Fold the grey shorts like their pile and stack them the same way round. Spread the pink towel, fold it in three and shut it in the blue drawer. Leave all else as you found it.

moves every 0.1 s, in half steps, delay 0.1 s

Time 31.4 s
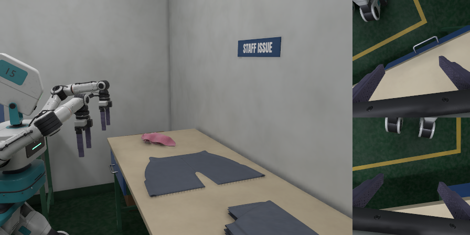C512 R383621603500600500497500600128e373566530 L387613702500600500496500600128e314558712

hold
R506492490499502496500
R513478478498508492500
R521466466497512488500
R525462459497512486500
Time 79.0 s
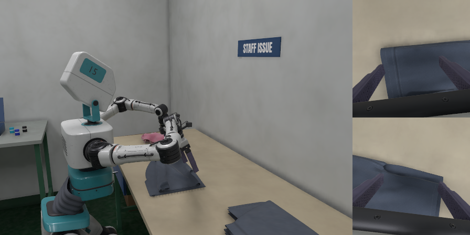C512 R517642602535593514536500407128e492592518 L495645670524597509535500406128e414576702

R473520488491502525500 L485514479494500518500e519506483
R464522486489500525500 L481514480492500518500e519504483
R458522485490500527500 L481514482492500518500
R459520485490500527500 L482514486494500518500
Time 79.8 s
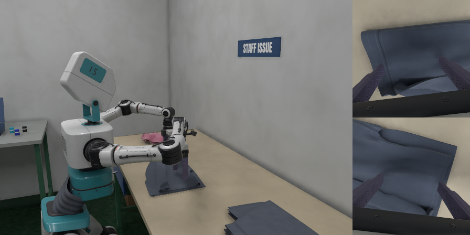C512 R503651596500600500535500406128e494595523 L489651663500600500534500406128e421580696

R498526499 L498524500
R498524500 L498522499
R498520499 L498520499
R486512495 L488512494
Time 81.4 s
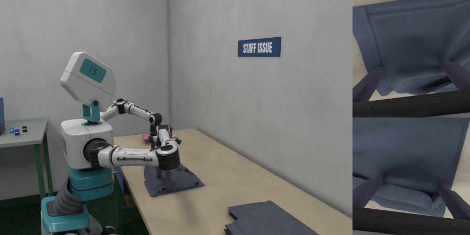C512 R480658588497600499535500406128e492598514 L468658655500600500535500406128e412579705

R493502497
hold
R500500500
hold
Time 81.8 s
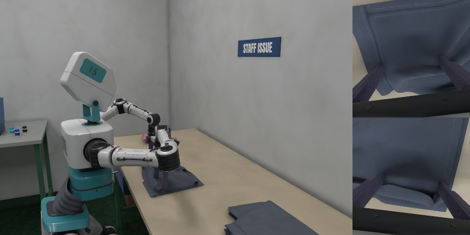C512 R479658587495600498535500406128e492598514 L467658655499600499535500406128e412579705

hold
R498500500 L500502498
L497502497
R498500500
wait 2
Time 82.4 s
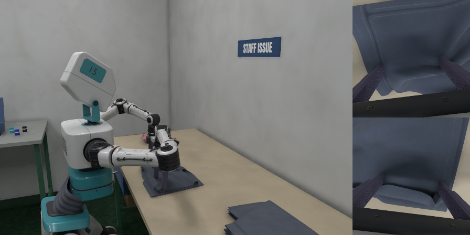C512 R478658587495600498535500406128e492598514 L466658654499600499535500406128e412579705

R491494496
R482490494499500502500e498486500
R480490492497500505500
R477494491497500507500
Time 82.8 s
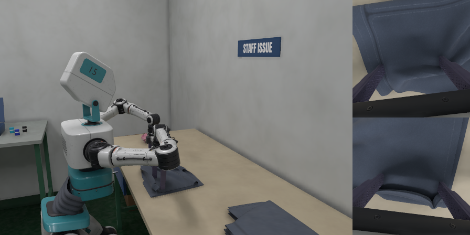C512 R475657586493600497535500406128e491596514 L466658654499600499535500406128e412579705

R475496491499500506500
R473498490499500506500
R473500490497500505500
R473500490497500505500
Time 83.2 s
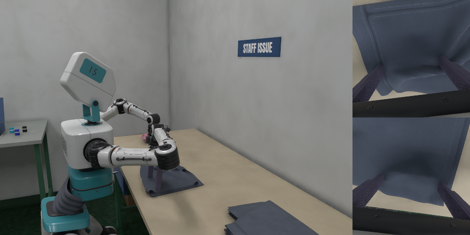C512 R469656584489599496535500406128e491596513 L466658654499600499535500406128e412579705

R473500490497500507500
R471502490497500507500
R473502490497500507500
R473500490497500507500
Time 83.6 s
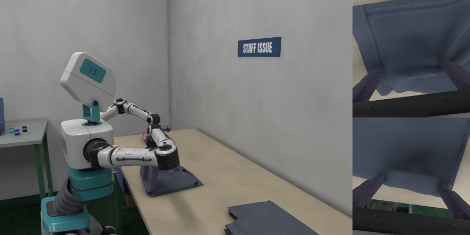C512 R464656582485599494535500406128e491597513 L466658654499600499535500406128e412579705

R473500490
R473500490499500504500
R473500490497500507500
R475500491497500507500
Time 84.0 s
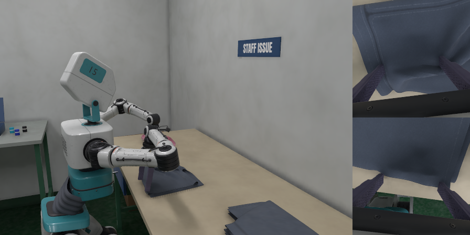C512 R458656580481598493535500406128e491597512 L466658654499600499535500406128e412579705

R478498493497500505500
R480498492499500504500
R488498494
hold
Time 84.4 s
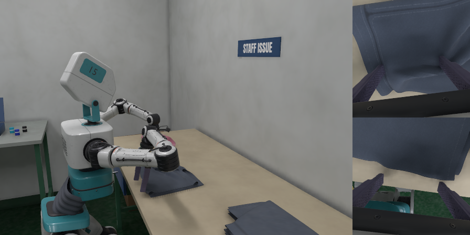C512 R453656578478597492535500406128e491597512 L466658654499600499535500406128e412579705

R500500500
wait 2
L505500503
L512500507
L515502511
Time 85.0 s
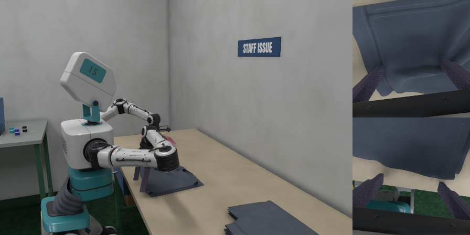C512 R453656578478597492535500406128e491597512 L467658655498600499535500406128e413580705

L517502512
L519500512501500498500
L520500514
L518500514
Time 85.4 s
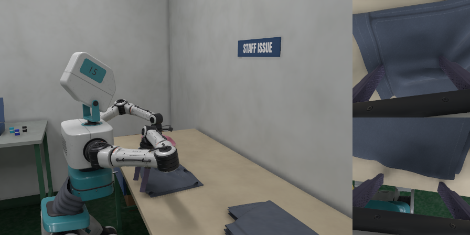C512 R453656578478597492535500406128e491597512 L471658657499600500535500406128e413581704

L517500512e501496498
L517500510
L514496509
L508482506500502498500
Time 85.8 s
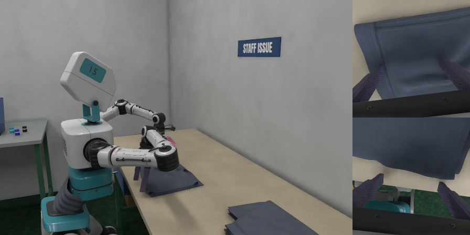C512 R453656578478597492535500406128e491597512 L475658660499600500535500406128e415581703

L501462504
L497450505
L496446509
L493444516e485472499
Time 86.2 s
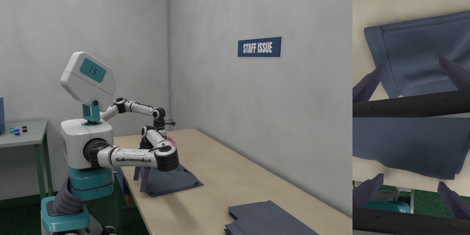C512 R453656578478597492535500406128e491597512 L475649661500600500534500406128e413578704

L487446524
L479448534
R500498502 L475450543
R500486502 L469454550
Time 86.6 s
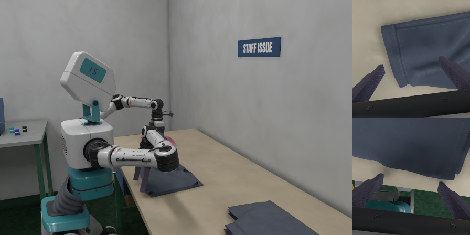C512 R453656578478597492535500406128e491597512 L471636669500600500534500406128e405573707

R500474502500500498500 L462458558e452486524
R501466504 L458462565
R503460505501500498500e497472507 L457466570
R506456509501500498500 L455472570
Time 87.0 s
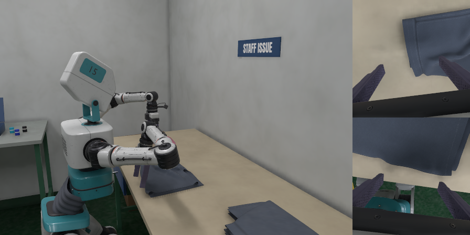C512 R453650579479597492535500406128e491595513 L463628681501600499534499406128e396571711

R506456509501500496500 L455476570
R507454513 L455480570e447506521
R510454516501500498500 L456482566e448504516
R513456520501500496500 L457484561
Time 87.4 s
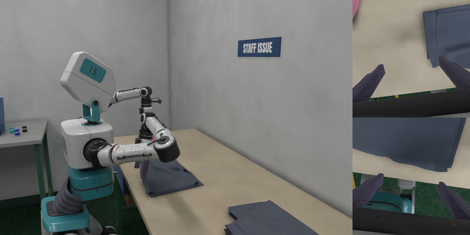C512 R455638582482598493535500406128e491587516 L452622699501600499534499406128e381573718

R514458523501500496500 L459486561
R515462527501500496500 L462490558
R517466527 L463492554
R519468526501500498500 L466492547
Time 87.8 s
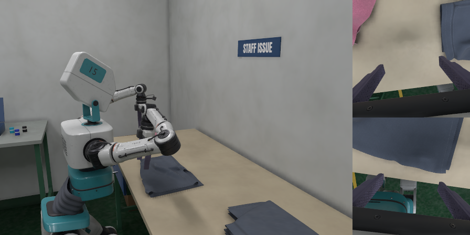C512 R458630586485599494534500406128e491584521 L444620710500600499534499406128e374576721

R516470525501500496500 L469492544e472504504
R514474523 L472494539e474502502
R513480520501500498500 L475496535
R509488510 L486498520
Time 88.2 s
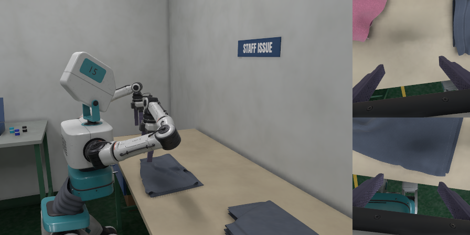C512 R462623592487599495535500406128e492580527 L436618721500600499534499406128e366578722

L497498505
hold
hold
R504502516
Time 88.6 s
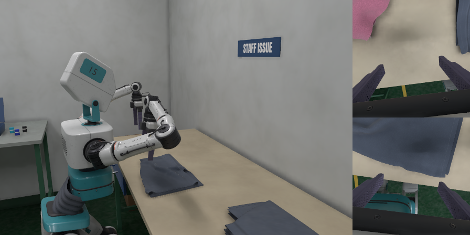C512 R462623593487599495535500406128e492579528 L436618721500600500534500406128e366578722

R507502529e502490524
R509502537501500498500
R512502540
R513504546501500498500
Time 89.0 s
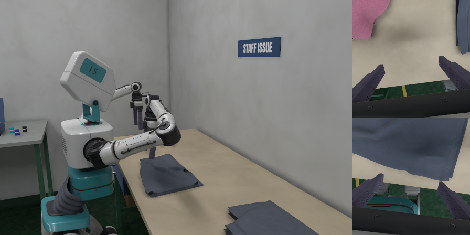C512 R464623599488599496535500406128e492578532 L436618721500600500534500406128e366578722

R514504550
R514504552501500498500
R515504554501500496500
R516506560501500496500
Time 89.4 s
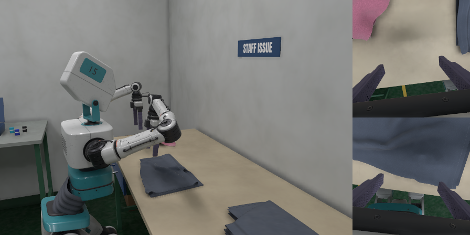C512 R467624611489599496535500406128e493578542 L436618721500600500534500406128e366578722

R517508562
R517510564503500497500e491496549
R517512566503500495500e489494548
R518512568503500495500
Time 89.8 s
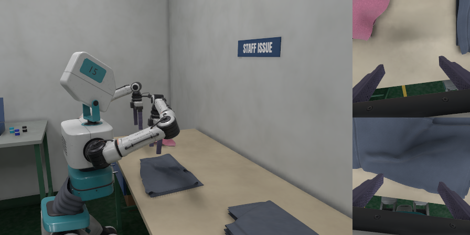C512 R471626626492600496535499406128e490577557 L436618721500600500534500406128e366578722

R518516570
R521520571501500498500
R521522571503500495500
R518526568503500495500
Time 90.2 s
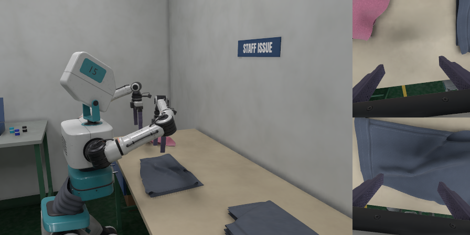C512 R476631642494600497535500406128e487579571 L436618721500600500534500406128e366578722

R517530562503500495500
R515534556
R514536550503500497500e482512537
R512542540503500495500
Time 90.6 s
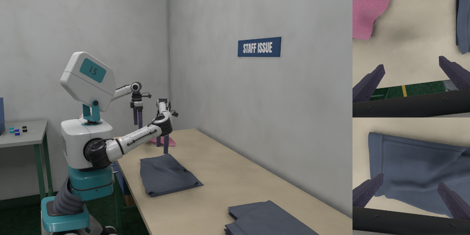C512 R479637654496600498535500406128e483582580 L436618721500600500534500406128e366578722

R509544531
R507546521501500498500
R505548513501500498500
R503548505
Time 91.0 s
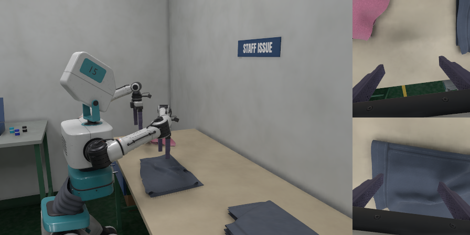C512 R481648660498600499535500406128e481588586 L436618721500600500534500406128e366578722

R502548501501500498500
R502544500
R502536500501500498500e505508495
R507522503e501504498
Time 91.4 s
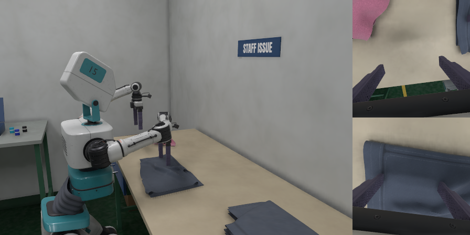C512 R481658660500600500535500406128e482592585 L436618721500600500534500406128e366578722

R512506506
R516502507
R518502506
R520502508
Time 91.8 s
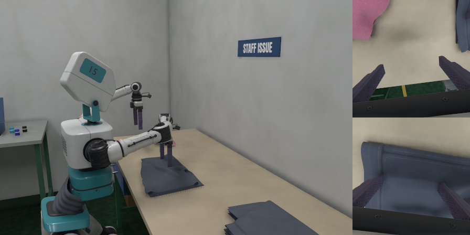C512 R484659662500600500535500406128e482593586 L436618721500600500534500406128e366578722

R521500510
R521500510
R518502508
R516502507
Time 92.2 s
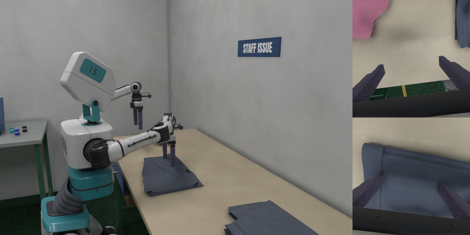C512 R488659664500600500535500406128e480594589 L436618721500600500534500406128e366578722

R514502505
R507502504
hold
hold
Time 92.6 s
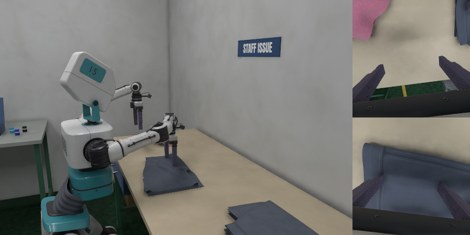C512 R490659664500600500535500406128e479594590 L436618721500600500534500406128e366578722

hold
R502488501500500498500
R501474504501500496500
R495470505501502496500
R492472508501502496500
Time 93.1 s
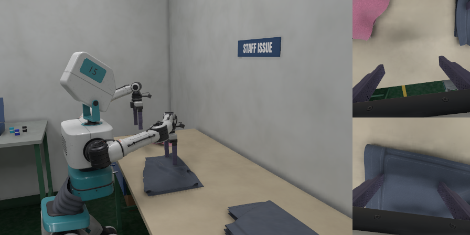C512 R490655665502600501535500406128e479592590 L436618721500600500534500406128e366578722

R486476511501500496500
R482480510501500496500
R487488507
hold
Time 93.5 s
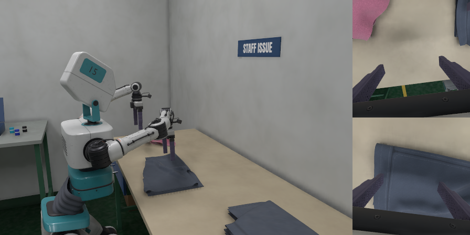C512 R487651667505600501534500406128e477589591 L436618721500600500534500406128e366578722

hold
hold
R495500505502500500460
R489498513501500498460
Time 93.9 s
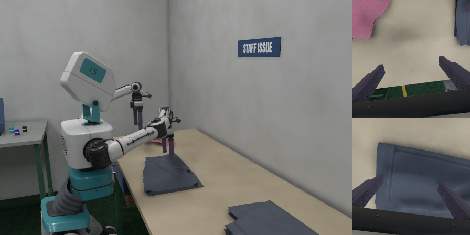C512 R487650667505600502534500406128e477589592 L436618721500600500534500406128e366578722

R484496518501498496460
R482496521e481490517
R483500523501500498460
R483502523501500496460
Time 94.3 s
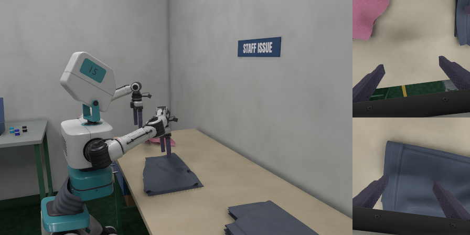C512 R483650672508600503535500406088e473588595 L436618721500600500534500406128e366578722

R482508521501500496468
R484514518
R487522513
R488526511502500500500
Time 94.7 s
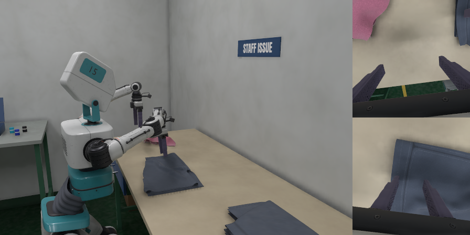C512 R479653676509600503535499406056e470590599 L436618721500600500534500406128e366578722

R493526506e503522505
R497524503e504522501
R498520500e504516501
R502518500
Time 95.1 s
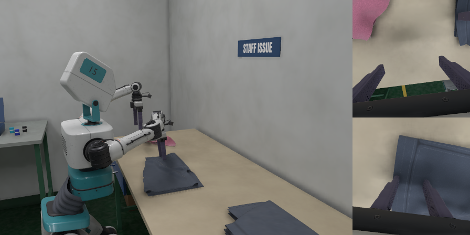C512 R478658677510599504535500406056e470594599 L436618721500600500534500406128e366578722

R502510500
hold
hold
R502504500500500500497
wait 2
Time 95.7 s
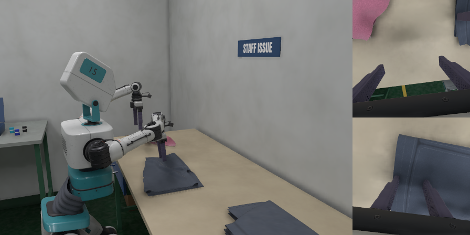C512 R478659677509599504535501406056e471595599 L436618721500600500534500406128e366578722

R500504500498500499497
hold
R501502498500500500497
hold
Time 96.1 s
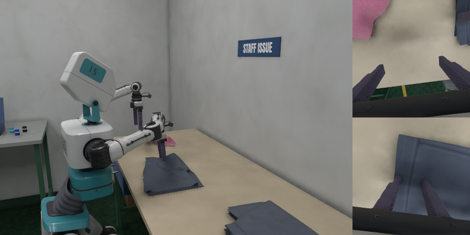C512 R478659677510599504535500406050e470594600 L436618721500600500534500406128e366578722

R500504500500500500497
R500504500
R500504500498500500497
hold
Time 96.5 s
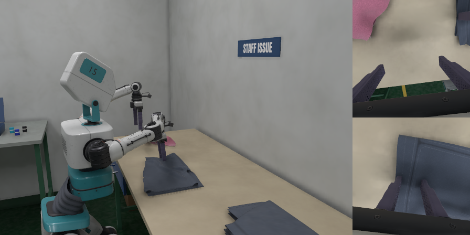C512 R478659677510599504535501406045e471595599 L436618721500600500534500406128e366578722

R500504498500500500497
hold
R501504498500500500497
hold
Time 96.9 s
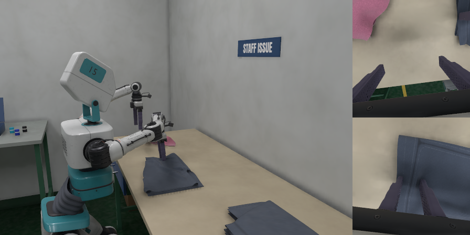C512 R478659677510599504535501406039e471595599 L436618721500600500534500406128e366578722

R500504500498500499497
hold
R500504500500500500497
hold
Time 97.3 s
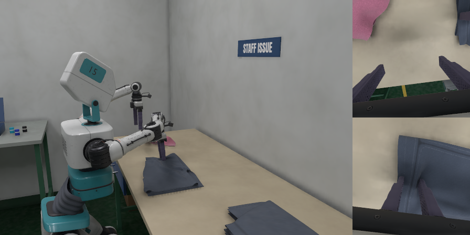C512 R478659677510599504535500406031e471595599 L436618721500600500534500406128e366578722

R501504498498500500497
hold
R500504498500500500497
hold
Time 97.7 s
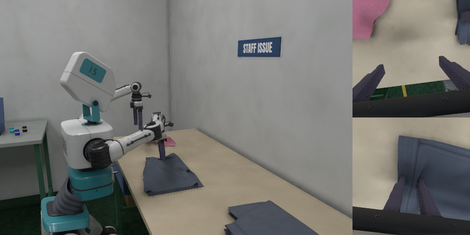C512 R478659677510599504535500406026e471595599 L436618721500600500534500406128e366578722

R500504500498500500497
R500504500
R500504500500500500497
hold
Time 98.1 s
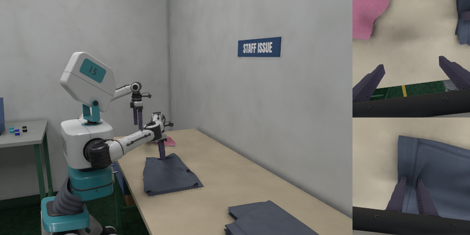C512 R478659677510599504534500406022e470595599 L436618721500600500534500406128e366578722

R500504500500500500497
hold
R500504500500500500497
hold
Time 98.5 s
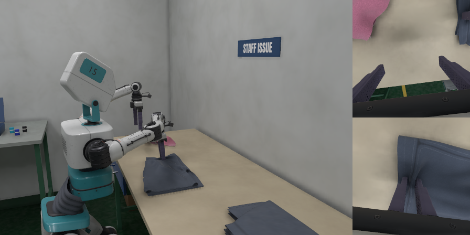C512 R478659677510599504534500406019e471595599 L436618721500600500534500406128e366578722

R500504500500500500497
hold
R500504500498500500497
hold
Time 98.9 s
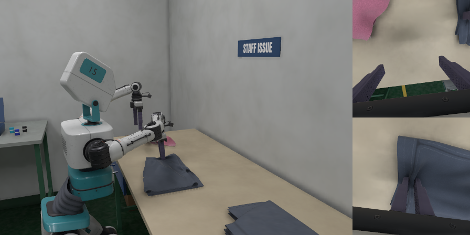C512 R478659677510599504534500406014e471595599 L436618721500600500534500406128e366578722

hold
hold
hold
R500504500500498500496
hold
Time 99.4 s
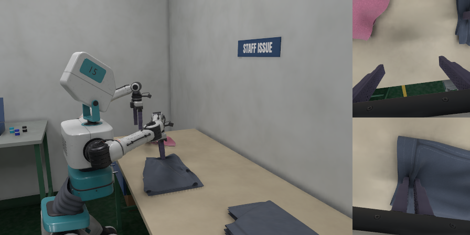C512 R478659677510599503534500406011e470595600 L436618721500600500534500406128e366578722

R500504500500500500497
R500502498
R501490496500500500497
R503474493
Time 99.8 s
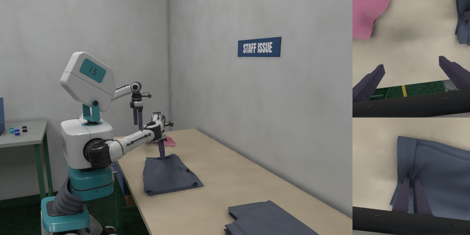C512 R478658677510599503534500406006e471594599 L436618721500600500534500406128e366578722

R504460491500500500497
R504452489
R505450485
R508450480
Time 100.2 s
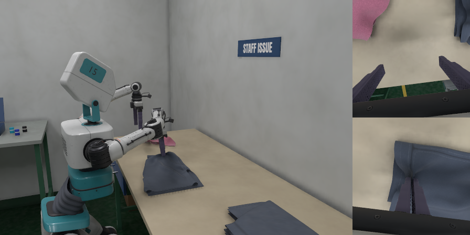C512 R479649674510599504535500406005e472589597 L436618721500600500534500406128e366578722

R509454475
R509458475500500500504e513472478
R509464477e511476479
R508470480e508482484
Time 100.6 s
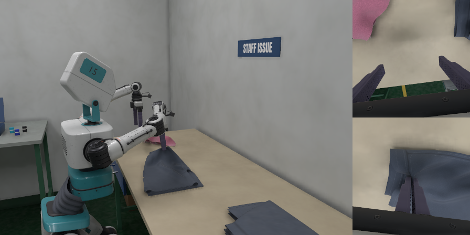C512 R481640670510599504534500406005e475585593 L436618721500600500534500406128e366578722

R504484489
hold
hold
hold
